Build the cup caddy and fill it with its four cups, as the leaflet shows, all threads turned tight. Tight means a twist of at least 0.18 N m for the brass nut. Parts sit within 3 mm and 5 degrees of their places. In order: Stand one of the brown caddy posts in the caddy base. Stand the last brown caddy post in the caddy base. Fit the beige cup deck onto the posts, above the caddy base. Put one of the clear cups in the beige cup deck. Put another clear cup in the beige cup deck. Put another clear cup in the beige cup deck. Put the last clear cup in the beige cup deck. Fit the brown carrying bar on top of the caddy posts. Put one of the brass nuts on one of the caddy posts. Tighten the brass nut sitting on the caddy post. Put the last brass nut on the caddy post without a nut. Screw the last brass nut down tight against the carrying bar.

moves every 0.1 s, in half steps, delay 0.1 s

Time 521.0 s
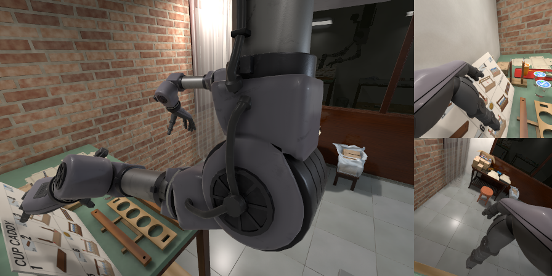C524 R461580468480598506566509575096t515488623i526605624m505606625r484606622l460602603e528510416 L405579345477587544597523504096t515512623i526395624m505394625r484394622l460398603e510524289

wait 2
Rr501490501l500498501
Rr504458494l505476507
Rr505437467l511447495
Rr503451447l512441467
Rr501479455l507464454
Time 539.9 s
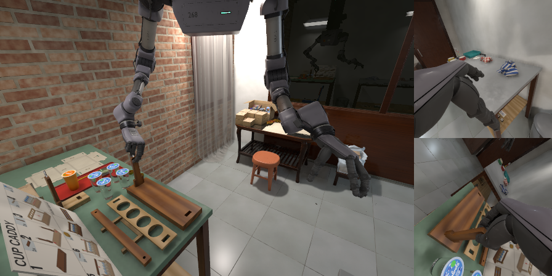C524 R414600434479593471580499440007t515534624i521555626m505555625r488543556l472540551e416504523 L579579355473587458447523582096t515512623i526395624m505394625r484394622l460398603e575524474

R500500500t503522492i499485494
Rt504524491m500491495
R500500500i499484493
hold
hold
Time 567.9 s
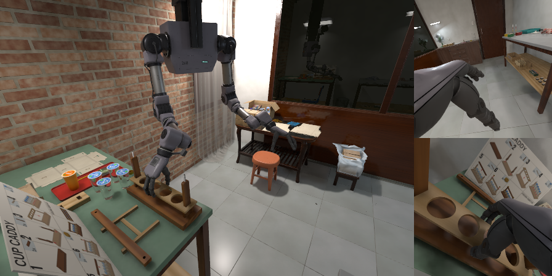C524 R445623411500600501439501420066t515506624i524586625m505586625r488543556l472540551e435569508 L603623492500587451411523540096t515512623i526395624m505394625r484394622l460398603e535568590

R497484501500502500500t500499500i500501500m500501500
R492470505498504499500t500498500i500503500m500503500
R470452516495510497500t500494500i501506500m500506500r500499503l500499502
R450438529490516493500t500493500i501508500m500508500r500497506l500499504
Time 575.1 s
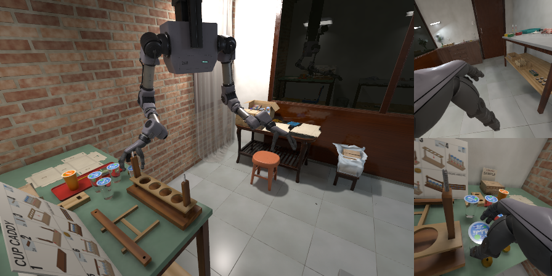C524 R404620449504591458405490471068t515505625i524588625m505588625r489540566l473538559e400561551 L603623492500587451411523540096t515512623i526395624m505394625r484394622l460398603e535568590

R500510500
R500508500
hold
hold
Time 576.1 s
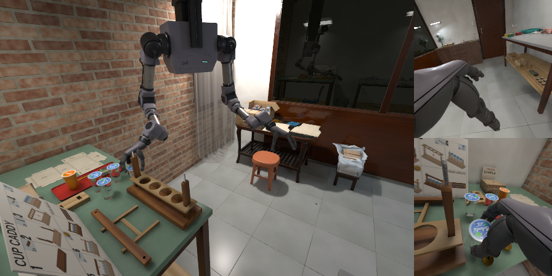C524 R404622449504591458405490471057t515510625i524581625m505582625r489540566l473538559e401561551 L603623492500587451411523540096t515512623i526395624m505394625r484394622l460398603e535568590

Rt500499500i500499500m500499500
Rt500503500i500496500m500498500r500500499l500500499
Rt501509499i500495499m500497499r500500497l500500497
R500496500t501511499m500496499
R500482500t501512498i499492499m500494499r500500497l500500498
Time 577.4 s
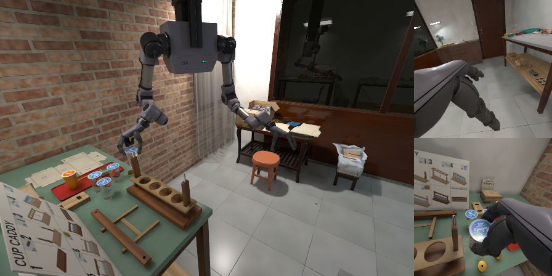C524 R407597448505591458406490467049t515513624i523578625m505576625r488541558l473538553e398559553 L602623492500587451411523540096t515512623i526395624m505394625r484394622l460398603e535568590

R596482491500468500500
R599498481498466499500
R591506466498464499500
R580508450498464499500
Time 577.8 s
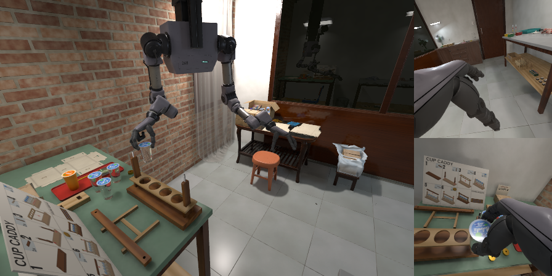C524 R426591446514591461415490448049t515513624i523578625m505576625r488542556l472539551e420563556 L603623492500587451411523540096t515512623i526395624m505394625r484394622l460398603e535568590

R570508433500464500500
R561508421500462500500
R553506415498464499500
R545506412498466499500
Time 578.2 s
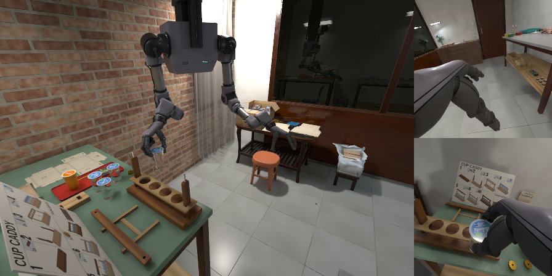C524 R441593434523591465431490428049t515513624i523578625m505576625r488542556l472539551e428567546 L603623492500587451411523540096t515512623i526395624m505394625r484394622l460398603e535568590

R538506420500470500500
R528504432500476500500
R518504450500482500500
R510502466500488500500
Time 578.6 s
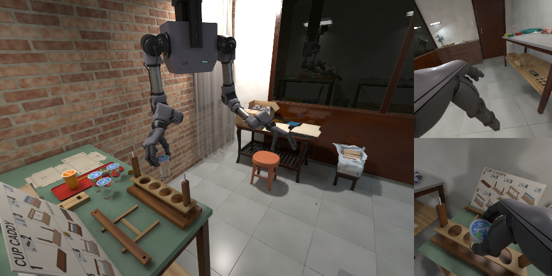C524 R450594417530591471448490415049t515513624i523578625m505576625r488542556l472539551e425570530 L603623492500587451411523540096t515512623i526395624m505394625r484394622l460398603e535568590

R506502480
R501498491498498499500
R500500500
hold
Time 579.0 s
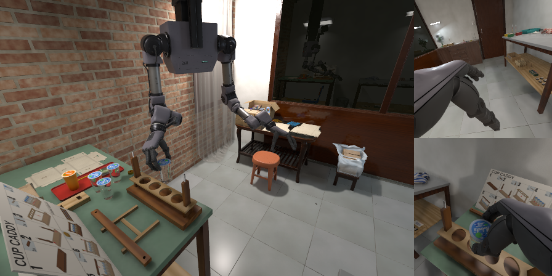C524 R451595412532591472453490412049t515513624i523578625m505576625r488542556l472539551e424570524 L603623492500587451411523540096t515512623i526395624m505394625r484394622l460398603e535568590

hold
B502502497
B510509486
B520518472
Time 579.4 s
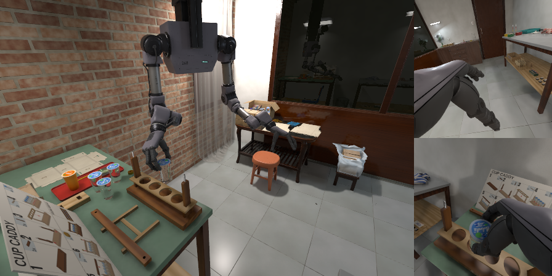C524 R451595413532591472453490412049t515513624i523578625m505576625r488542556l472539551e424570525 L603623492500587451412523541096t515512623i526395624m505394625r484394622l460398603e535568590

B527524464
R505498496t503512499r500501500l500501500 B524522467
B513512481
hold
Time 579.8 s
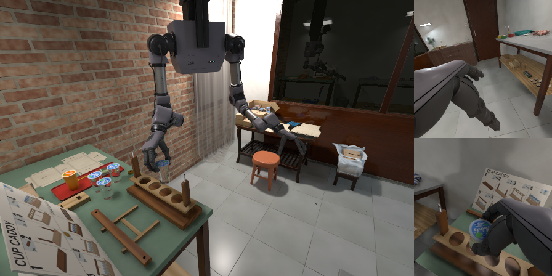C524 R451595410530590469445490417049t515513624i523578625m505576625r488542556l472540551e433570524 L609622475496587451415523548096t515512623i526395624m505394625r484394622l460398603e549568579

hold
Rt500513498
hold
hold
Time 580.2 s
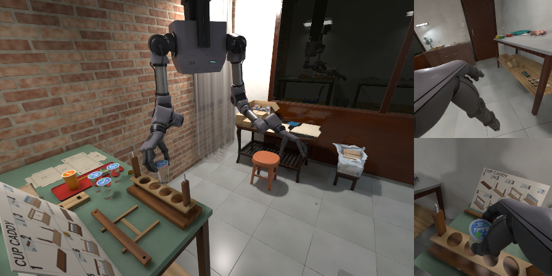C524 R449595410529591469444490417049t516513624i523578625m505576625r488543556l472540551e433570524 L608623474495587451416523549096t515512623i526395624m505394625r484394622l460398603e551568578

hold
R507500493500496500500
R517502485500492500500
R531504470500484500500
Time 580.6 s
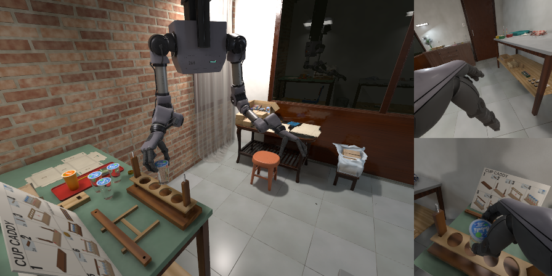C524 R450595409530591470446490417049t515513624i523578625m505576625r488543556l472540551e434570523 L608623474495587451416523549096t515512623i526395624m505394625r484394622l460398603e551568578

R542506458500478500500
R547508454500476500500
R546510456500476500500
R537516465500480500500
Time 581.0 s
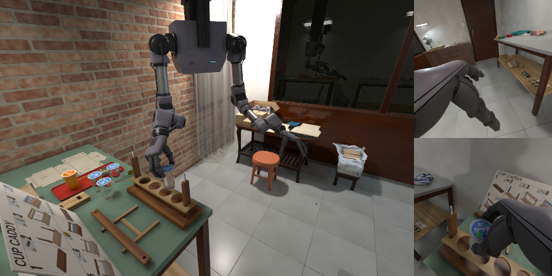C524 R459597401534591475459490409049t515513624i523578625m505576625r488543556l472540551e438570514 L608623474495587451416523549096t515512623i526395624m505394625r484394622l460398603e551568578

R527520473500484500500
R513520487
R503516495
R500510500
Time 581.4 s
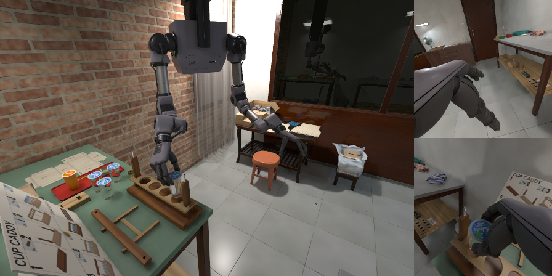C524 R464600396536591478468490406049t515513624i523578625m505576625r488543556l472540551e439569510 L608623474495587451416523549096t515512623i526395624m505394625r484394622l460398603e551568578

R500506500
hold
hold
hold
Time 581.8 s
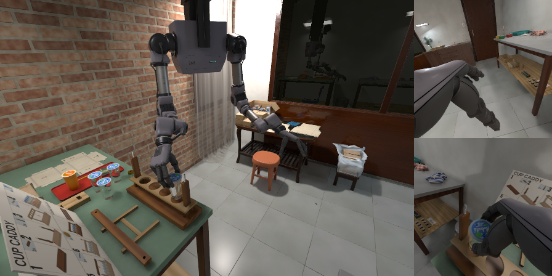C524 R464602396536591478467490406049t515513624i523578625m505576625r488543556l472540551e439569510 L608623474495587451416523549096t515512623i526395624m505394625r484394622l460398603e551568578

R501506496501500503500
R502514494501500506500
R503528495502500504500
R501542498
R500550500502500501500
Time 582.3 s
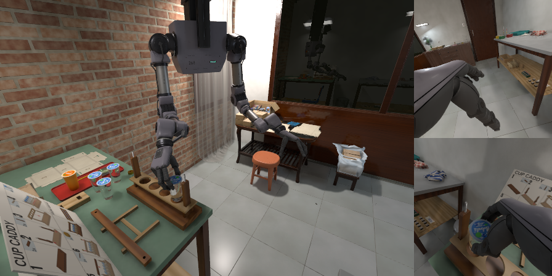C524 R464605396534592479468490406049t515513624i523578625m505576625r488543556l472540551e440569509 L608623474495587451416523549096t515512623i526395624m505394625r484394622l460398603e551568578

R500548500
R500536500
R500524500
R498510499
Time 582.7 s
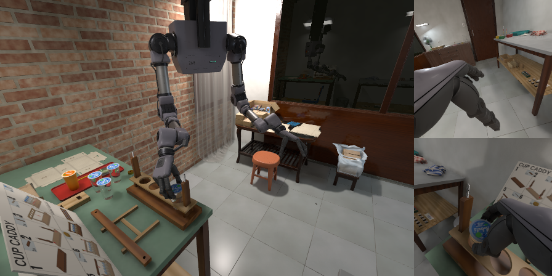C524 R464615396533592479468491406049t515513624i523578625m505576625r488543556l472540551e441569509 L608623474495587451416523549096t515512623i526395624m505394625r484394622l460398603e551568578

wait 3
Rt501506500i500497500m500498500
R500500500t500499500i500499500m500499500
R500498500i500501500m500501500
R500494500
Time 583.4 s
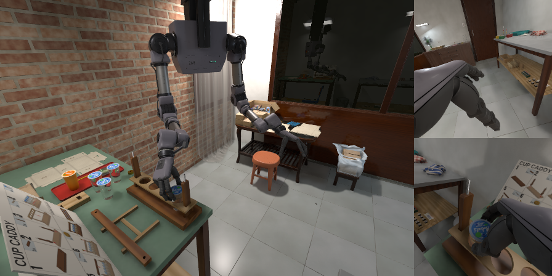C524 R464616395533592479468490406051t515512624i523578625m505577625r488543556l472540551e441569509 L608623474495587451416523549096t515512623i526395624m505394625r484394622l460398603e551568578

R500482500t500500499i500501500m500502500
R494468501501498503500t500499500i500501500
R463464502502496511500t500496500i500505500m500505500
R427468502505494518500t500492501i501510500m500511500r500498505l500499504
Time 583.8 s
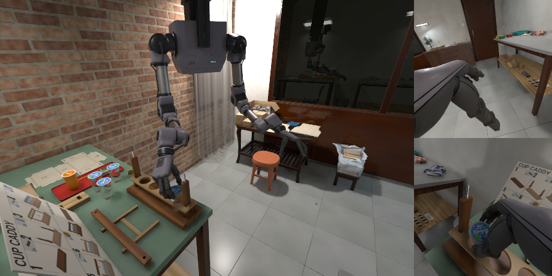C524 R464613396533592480468490406054t515510624i523580625m505579625r488543556l472540551e440569509 L608623474495587451416523549096t515512623i526395624m505394625r484394622l460398603e551568578

R400482504507492526500t500490500i501511500m500513500r500499505l501497505
R389492506508490529500t500490500i501510500m500512500r500499505l501498506
R389500509508488529500t500495500r500499505l500499504
R389502513506488530500m500503500r500499505l500500503
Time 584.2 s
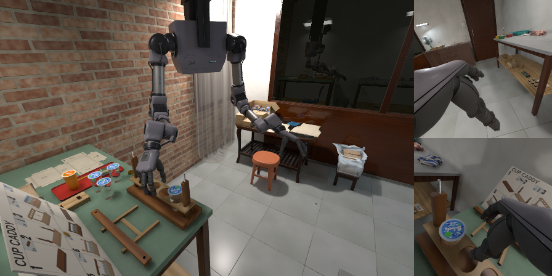C524 R442608397516598486476490403080t515498624i525593625m505594625r488541561l473538557e422568508 L608623474495587451416523549096t515512623i526395624m505394625r484394622l460398603e551568578

R390502519505490532500i500501500r500499504
R393504526505490532500t500501500
R392504534505490532500
R396502539504490531500
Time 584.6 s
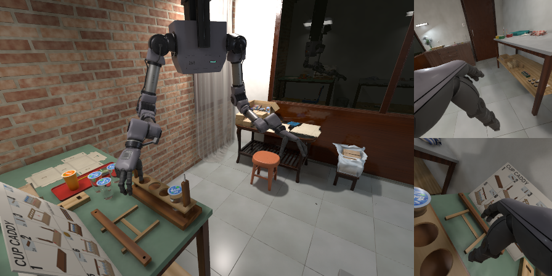C524 R421609401497599490485490402082t515498624i525595625m505595625r489540566l473538559e409565510 L608623474495587451416523549096t515512623i526395624m505394625r484394622l460398603e551568578

R397504548502490530500
R404504552502490530500
R407504554502490530500
R411504552500490529500
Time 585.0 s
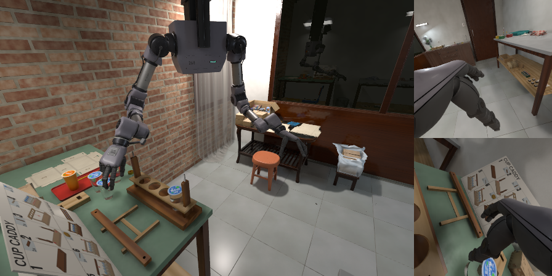C524 R397610412474596492496490401082t515499624i525595625m505595625r489540566l473538559e387555520 L608623474495587451416523549096t515512623i526395624m505394625r484394622l460398603e551568578

R424510546499492523500
R444516535500494519500
R468520520
R487520508
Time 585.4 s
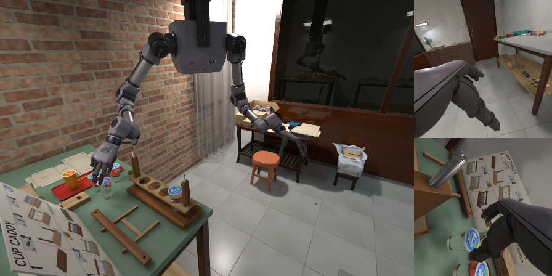C524 R382612421460591490503490401082t515499624i525595625m505595625r489540566l473538559e379548526 L608623474495587451416523549096t515512623i526395624m505394625r484394622l460398603e551568578

R497514501
R500506500
hold
hold
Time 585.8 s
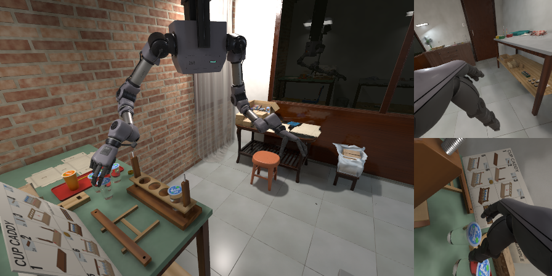C524 R382614422460591490503490401082t515499624i525595625m505595625r489540566l473538559e380548526 L608623474495587451416523549096t515512623i526395624m505394625r484394622l460398603e551568578

R500502500499500502500t500504500i500496500m500497500
R500506500t500505500i500495500m500495500
R500510500t500505500i500495500m500495500
R501512498t500504500i500496500m500495500
R500512500t500505500m500498500r500500499
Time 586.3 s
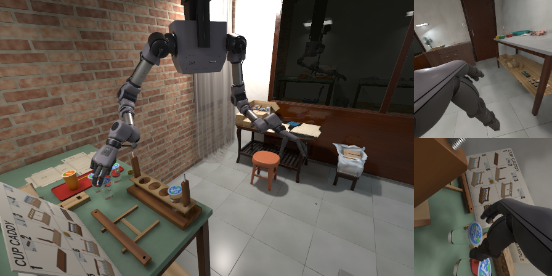C524 R382615422459591489503490401072t515503624i524590625m505591625r489540566l473538559e381549526 L608623474495587451416523549096t515512623i526395624m505394625r484394622l460398603e551568578

R500512500t500501500r500499500
R500512500m500499500r500500501
R500512500t500499500r500500501
R500512500
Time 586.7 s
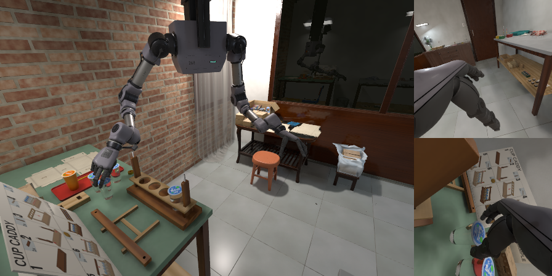C524 R382618422459591489503490401067t515506624i524588625m505589625r489540566l473538559e383551526 L608623474495587451416523549096t515512623i526395624m505394625r484394622l460398603e551568578

R500512500
R500512500
R500512500
R500510500
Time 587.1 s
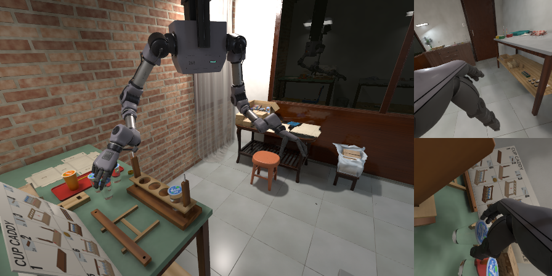C524 R382620422459591489503490401067t515506624i524588625m505588625r489540567l473538559e384552526 L608623474495587451416523549096t515512623i526395624m505394625r484394622l460398603e551568578

R500510500
R500510500
hold
hold
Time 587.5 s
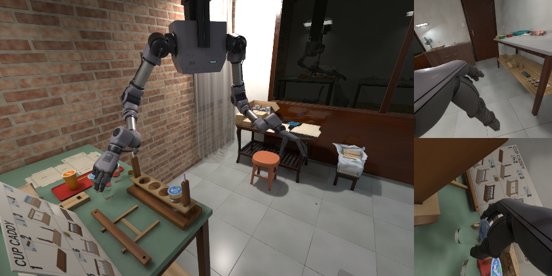C524 R382622422459591490503490401067t515506624i524588625m505588625r489540567l473538559e386554526 L608623474495587451416523549096t515512623i526395624m505394625r484394622l460398603e551568578

hold
Rt500503500i500496500m500496500
Rt500507500i499493500m500493500
Rt500510500i499490500m500490500
Rt500505500i500495500m500495500
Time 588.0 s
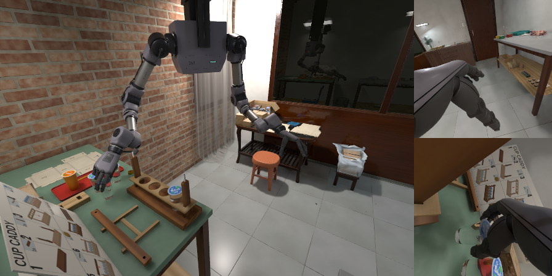C524 R382622422459591489503490401057t515510624i524582625m505583625r489540567l473538559e386554526 L608623474495587451416523549096t515512623i526395624m505394625r484394622l460398603e551568578

Rt500504500i500495500m500495500
Rt500502500i500499500m500499500r500500499
Rt500506500i500497500m500497499r500500498l500500499
Rt501511499i500496500m500495499r500500497l500500497
R500492500t501511499r500500497
R500478500t501512498i499493499m500493498r500500497l500500498
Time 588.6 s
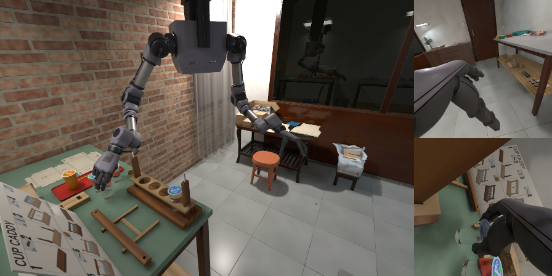C524 R382622422459591489503490401049t515514625i523578626m505579625r489540564l473538557e386553526 L608623474495587451416523549096t515512623i526395624m505394625r484394622l460398603e551568578

R506454494500502500500r500500497l500500498
R516432487500504500500r500500497l500500498
R537424472500508500500m500494499r500500497l500500498
R559434457500512500500
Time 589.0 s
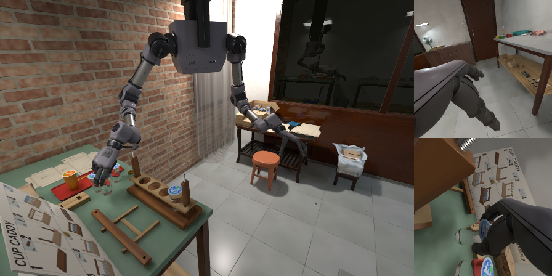C524 R384612420459591490501490401049t515514624i523577625m505578625r489540560l473538555e382551524 L608623474495587451416523549096t515512623i526395624m505394625r484394622l460398603e551568578

R582452448500518500500r500501497l500501498
R598468449500520500500
R604478472500522500500
R601480511501524503500t500513499r500501499l500501499
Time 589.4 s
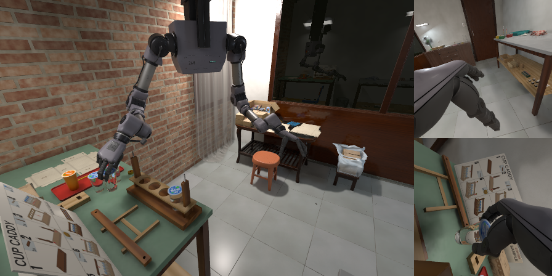C524 R398603411458591494490489401049t515514624i523577625m505578625r488541557l473538553e399561516 L608623474495587451416523549096t515512623i526395624m505394625r484394622l460398603e550568578

R590482545501524503500
R577484565500520500500
R562492566500516500500r500501499l500501499
R547500557500514500500
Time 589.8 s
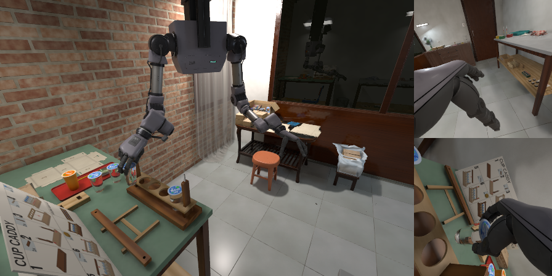C524 R417600418457590501475489404049t515514624i523577625m505578625r488542556l472539552e424569519 L608623474495587451416523549096t515512623i526395624m505394625r484394622l460398603e551568578

R533510538500510500500
R516516520
R503516507
R498510499
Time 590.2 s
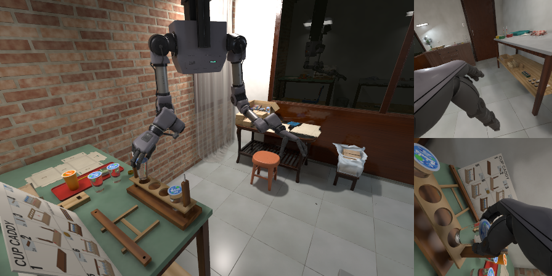C524 R425601426457590504468489406049t515514624i523577625m505578625r488543555l472540551e434570526 L608623474495587451416523549096t515512623i526395624m505394625r484394622l460398603e551568578

R499506497
R501502498
hold
hold
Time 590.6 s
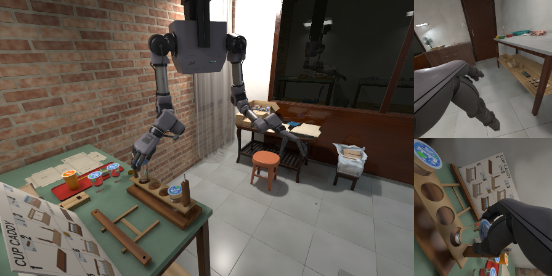C524 R425603426457590504468489406049t515514624i523577625m505578625r488543555l472540551e434570526 L608623474495587451416523549096t515512623i526395624m505394625r484394622l460398603e551568578

R498504499501500496500
R498512499502500494500
R498526499
R500540500
R500548500
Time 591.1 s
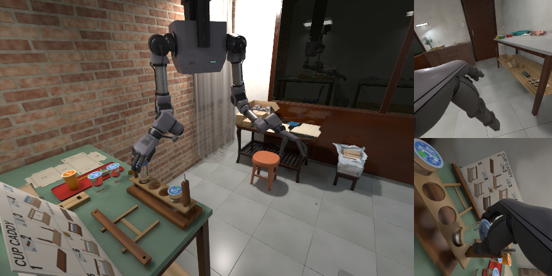C524 R424606426460591505468491406049t515514624i523577625m505578625r488543555l472540551e433570526 L608623474495587451416523549096t515512623i526395624m505394625r484394622l460398603e551568578

R500548500
R500536500
R500524500
R500510500
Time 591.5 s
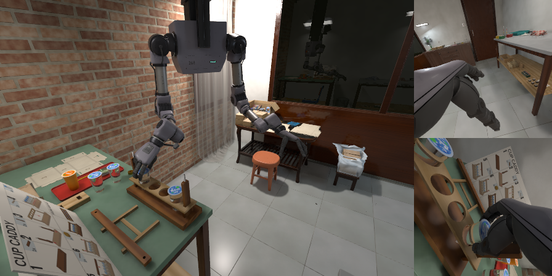C524 R424615426460591505468491406049t515514624i523577625m505578625r488543555l472540551e433570526 L608623474495587451416523549096t515512623i526395624m505394625r484394622l460398603e551568578

hold
Rt502513498
hold
Rt502509499i500496499m500495499
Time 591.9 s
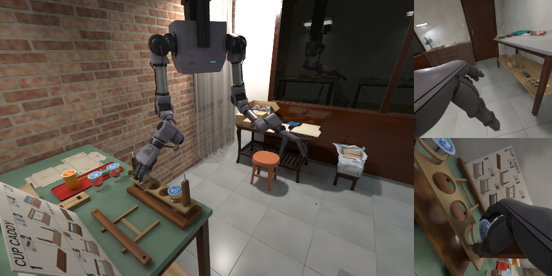C524 R424616426460591505468491406049t514514624i523577625m505578625r488543555l472540551e433570526 L608623474495587451416523549096t515512623i526395624m505394625r484394622l460398603e551568578

Rt500503500i500498500m500498500
R500498500t499500500i500501500m500501500
Rt499499500
R500494500i500501500m500501500
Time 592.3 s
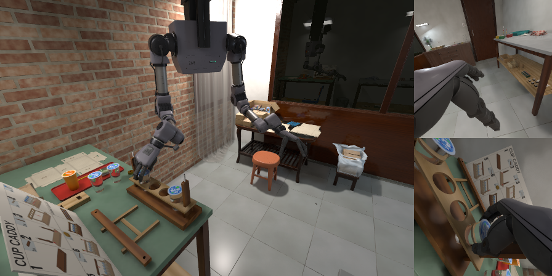C524 R424616426460591505468491406051t515513624i523578625m505579625r488543555l472540551e433570526 L608623474495587451416523549096t515512623i526395624m505394625r484394622l460398603e551568578

R500482500t500499500i500501500m500501500
R500468500t500497500i500503500m500503500
R500444500t500494500i501508500m500507500r500499503l500499502
R497424501499502497500t500491500i501512500m500509500r500499505l500499504
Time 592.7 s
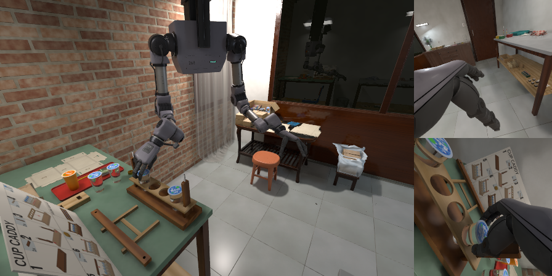C524 R424613426460591505468491406055t514511624i524581625m505581625r488543555l472540551e433570526 L608623474495587451416523549096t515512623i526395624m505394625r484394622l460398603e551568578

R487412506497506493500t501490500i501511500m500510500r500499506l500499504
R473416511497512491500t501492500i501508500m500509500r500499506l500499505
R459444519494520484500r500499505l500499504
R450478525491524480500i500501500l500499504
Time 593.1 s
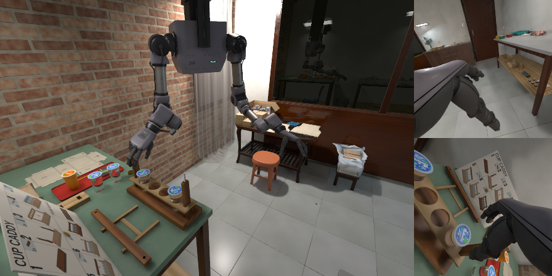C524 R422596427464593504463490407078t515500625i525594626m505593625r489541562l473539556e429570525 L608623474495587451416523549096t515512623i526395624m505394625r484394622l460398603e551568578

R445502529490526479500r500499502
R445516529488528478500
R448520528485528479500
R445522529484526480500
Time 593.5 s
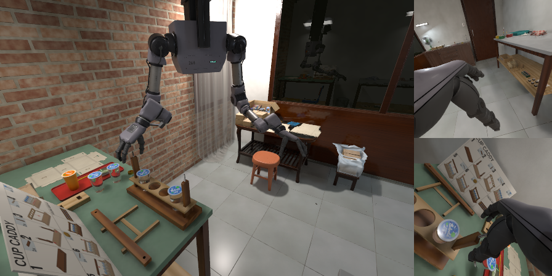C524 R412595433479598502446490417082t515498624i525595626m505595625r489540566l473538560e411566529 L608623474495587451416523549096t515512623i526395624m505394625r484394622l460398603e551568578

R447522530484526480500
R448522528484526480500
R447522530483528482500
R445522529482528484500
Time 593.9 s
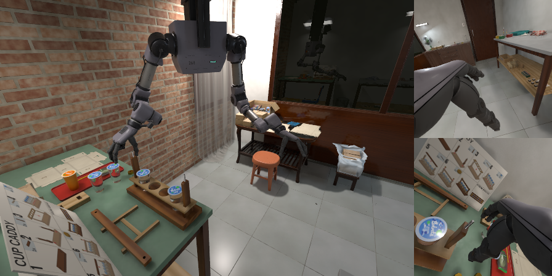C524 R402599439493600493430490429082t515498624i525595626m505595625r489540566l473538560e392556536 L608623474495587451416523549096t515512623i526395624m505394625r484394622l460398603e551568578

R447522530479526484500
R447522530478526486500
R449522531478526486500
R450524529478528486500
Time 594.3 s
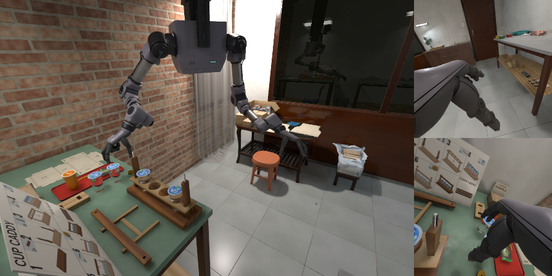C524 R391604445501598480417490445082t515498624i525595626m505595625r489540566l473538560e377543541 L608623474495587451416523549096t515512623i526395624m505394625r484394622l460398603e551568578

R450524529479528489500
R455524528479524491500
R463526524483520494500
R471528519486516496500
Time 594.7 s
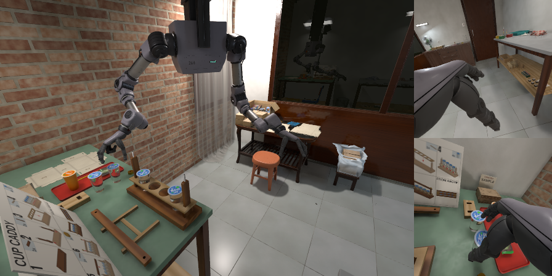C524 R380609451504593463407490465082t515498624i525595626m505595625r489540566l473538560e372535546 L608623474495587451416523549096t515512623i526395624m505394625r484394622l460398603e551568578

R483526511491510496500
R495522504
hold
hold
